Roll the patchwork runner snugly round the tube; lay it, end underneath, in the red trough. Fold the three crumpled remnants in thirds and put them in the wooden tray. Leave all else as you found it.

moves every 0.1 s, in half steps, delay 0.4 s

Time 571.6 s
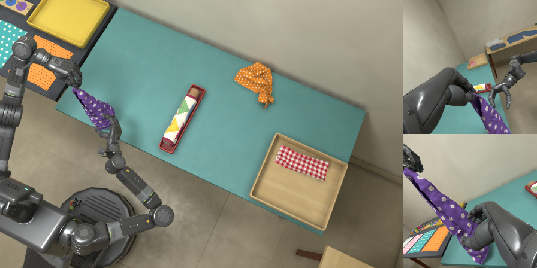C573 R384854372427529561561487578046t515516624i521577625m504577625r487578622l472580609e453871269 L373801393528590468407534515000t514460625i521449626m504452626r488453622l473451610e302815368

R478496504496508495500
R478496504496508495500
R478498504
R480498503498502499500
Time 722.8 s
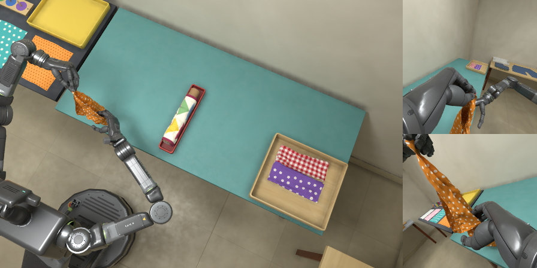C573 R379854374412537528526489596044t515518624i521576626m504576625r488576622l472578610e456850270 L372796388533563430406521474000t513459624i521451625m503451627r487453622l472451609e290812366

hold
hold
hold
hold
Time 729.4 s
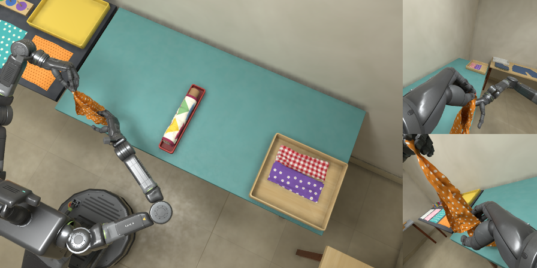C573 R379854374412537528526489596044t515518624i521576626m504576625r488576622l472578610e456850270 L372796388533563430406521474000t513459624i521451625m503451627r487453622l472451609e290812366

hold
hold
hold
hold
hold
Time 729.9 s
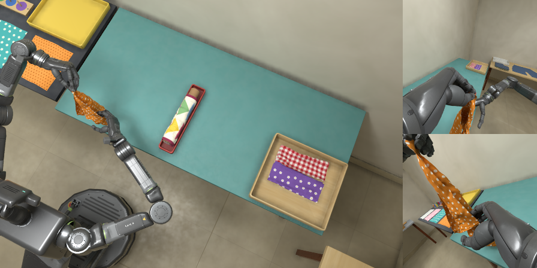C573 R379854374412537528526489596044t515518624i521576626m504576625r488576622l472578610e456850270 L372796388533563430406521474000t513459624i521451625m503451627r487453622l472451609e290812366

hold
hold
hold
hold
Ri500499500r500499500l500501500
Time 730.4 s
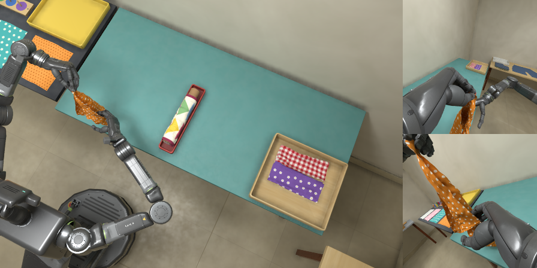C573 R379854374412537528526489596044t515518624i521576626m504576625r488576622l472578610e456850270 L372796388533563430406521474000t513459624i521451625m503451627r487453622l472451609e290812366

R502500501500496500500t500501500r500497500l500497500
R504498502499492502500t500506500i500497500m500498500r500494500l500494500
R506498506497490501500t500502500r500498500l500500499
R504496505500488500500t500504500i500494500m500495500r500495500l500497499e493510512
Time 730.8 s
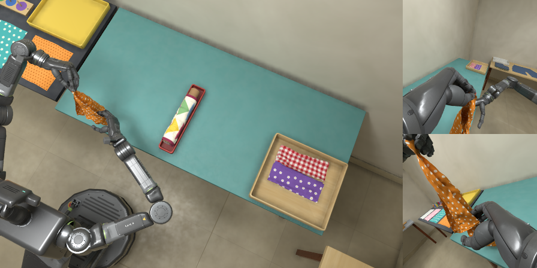C573 R379854374412537528526489596044t515518624i521576626m504576625r488576622l472578610e456850270 L372796388533563430406521474000t513459624i521451625m503451627r487453622l472451609e290812366

R504496505500488500500t500504500i500494500m500495500l500496500
R504494505500490500500i500494500m500495500r500494500l500495500
R503496504500492500500t500504500i500495500m500495500l500495500
R501498503500492500500t500504500i500494500m500495500r500495500l500495500
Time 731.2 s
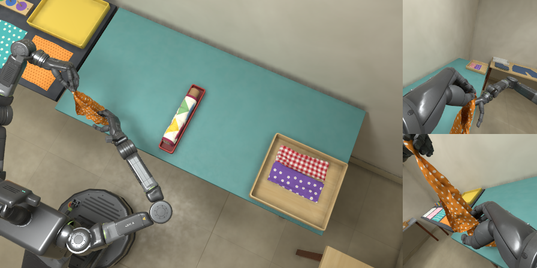C573 R380854374410537524522490597038t515521624i521573626m504574625r488572622l472575609e456850271 L372796388533563430406521474000t513459624i521451625m503451627r487453622l472451609e290812366

R503498504500494500500t500504500i500496500m500495500l500495500
R502498505500494500500t500505500i500495500m500495500r500495500l500495500
R502496505500494500500t500505500m500495500l500496500
R500496504500494500500t500505500i500495500m500495500r500495500l500495500
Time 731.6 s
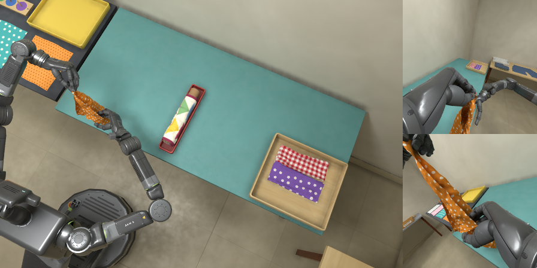C573 R381854375409537517515490598028t515525624i521566626m504568625r488566622l472570609e454853273 L372796388533563430406521474000t513459624i521451625m503451627r487453622l472451609e290812366

R503498504t499505500m500495500l500496500
R500498504t499505500i500495500m500495500r500495500l500495500
R500496504t500505500i500494500m500495500r500494500l500495500
R498496504t500505500i500494500m500495500r500494499l500495500
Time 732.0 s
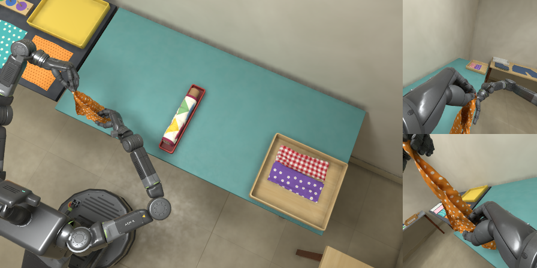C573 R381854376408537513510490599016t516530624i521560626m504562625r488561622l472564609e453856275 L372796388533563430406521474000t513459624i521451625m503451627r487453622l472451609e290812366

R499496502t500505500m500495500l500495500
Rt500505500i500495499m500494500r500496500l500495500
Rt500507499i500494498m500494499r500495500l500495500
R498498499t500508499m500495499l501496500
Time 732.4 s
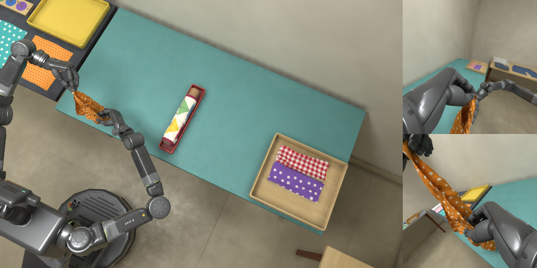C573 R382854378408537512509490599004t515536625i521555626m504555625r488555622l472558609e452856276 L372796388533563430406521474000t513459624i521451625m503451627r487453622l472451609e290812366

Rt500508497m501498498
Rt501512496i499492497m501496498
Rt501516494i498490496m501495497
hold
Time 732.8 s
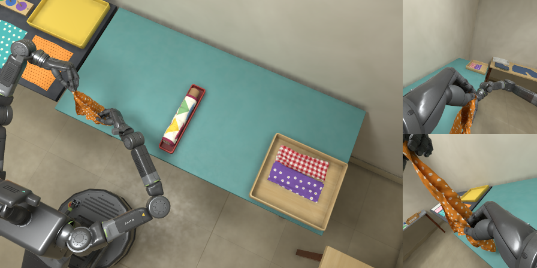C573 R382853378408537512509490599000t515538626i521552626m504550626r487549622l472551609e452856277 L372796388533563430406521474000t513459624i521451625m503451627r487453622l472451609e290812366

hold
hold
hold
hold
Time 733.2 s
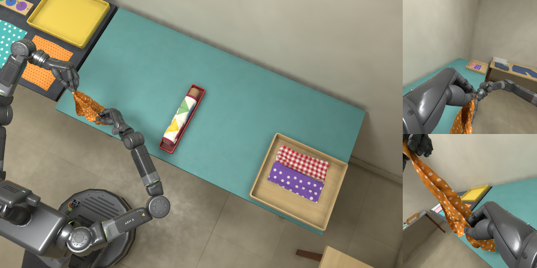C573 R382853378408537512509490599000t515539625i521551626m504550626r488547621l473549609e452856277 L372796388533563430406521474000t513459624i521451625m503451627r487453622l472451609e290812366

hold
hold
hold
hold
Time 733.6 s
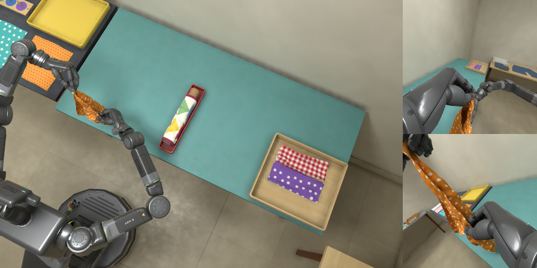C573 R382853378408537512509490599000t514539625i520551626m504550626r488547621l473549609e452856277 L372796388533563430406521474000t513459624i521451625m503451627r487453622l472451609e290812366

hold
hold
R503494495503502495500 L493500496500498500500
R506488489503502490500 L488502496499494497500
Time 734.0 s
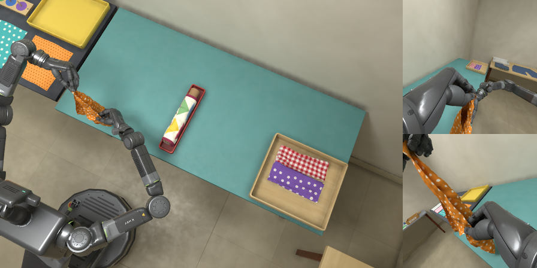C573 R382854378408537512509490599000t514539625i520551626m504550626r488547621l473549609e452856277 L372796388533563430406521474000t513459624i521451625m503451627r487453622l472451609e290812366

R509482482502504483500 L480504494497490496500
R511478479501506480500 L474506493497490496500
R514476478503506477500 L472506492497488496500
R515476476503506477500 L474508493500488496500
R515476476503506477500 L476508494500486496500
R514476478502508479500 L477508492498488495500
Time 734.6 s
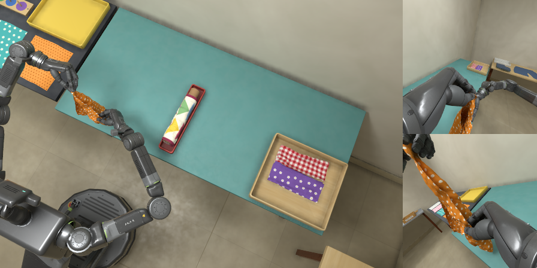C573 R383852377410542514510488599000t514539625i520551626m504550626r488547621l473549609e454853275 L370796388536562430407522471000t513459624i521451625m503451627r487453622l472451609e285814368

R513474480503508477500 L477508492498488495500
R511474479502508476500e507456483 L478510490497488496500
R510474478501508478500 L478510490499486497500
R510472478502508479500 L480510491500486496500
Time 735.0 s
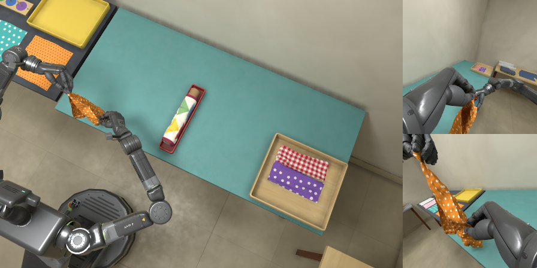C573 R387848373419555519512485598000t514539625i520551626m504550626r488547621l473549609e456845271 L366798387543561433410524463000t513459625i521451625m503451627r487453622l472451609e273819369

R510472478502508479500 L480510491500486496500
R509474480501508478500 L480512491500488496500
R509474482501508478500 L481512490499488497500
R508472481501508478500 L481512490499488497500
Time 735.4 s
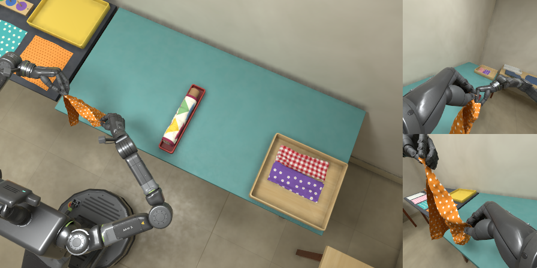C573 R390844369429567524515481597000t514539625i520551626m504549626r488547621l473549609e458837267 L362800385551559437414526455000t513459625i521451625m503451627r487453622l472451609e263823369

R509472480501510478500 L483512489500488496500
R507472479501510478500 L483512489500488496500
R506472480501510478500 L483512489500486496500
R505472482501508478500 L483512489500486496500
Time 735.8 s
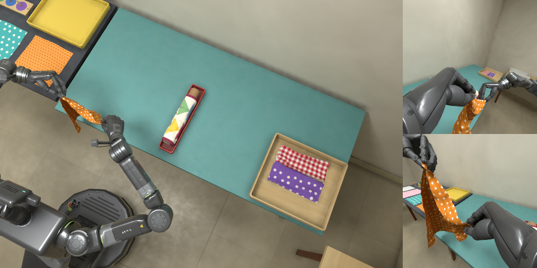C573 R392840366442576528517478596000t514539625i520551626m504549626r488547621l473549609e458831265 L358803384558557442420528448000t513459625i521451625m503451627r487453622l472451609e254826367

R505472482501510478500 L483514489500488496500
R505472482501510478500 L483514489500488496500
R503472481501510478500 L486514488499488497500
R503472481501510478500 L486514488499488497500
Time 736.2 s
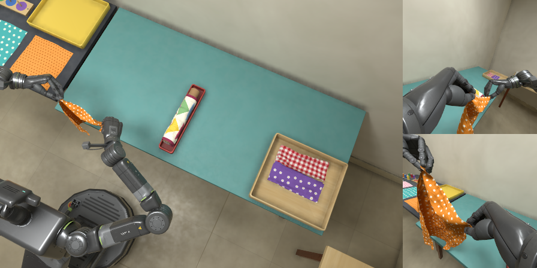C573 R395835362456584532520474595000t514539625i520551626m504549625r488547621l473549609e457825263 L356806383565555447426530441000t513459625i521451625m503452626r487453622l472451609e246829365

R503472481501510478500e488462501 L486514488502488496500
R505472482500510479500 L486514488502488496500
R502472483500510479500 L487514486502488496500
R501472485498512478500 L490516485500486496500
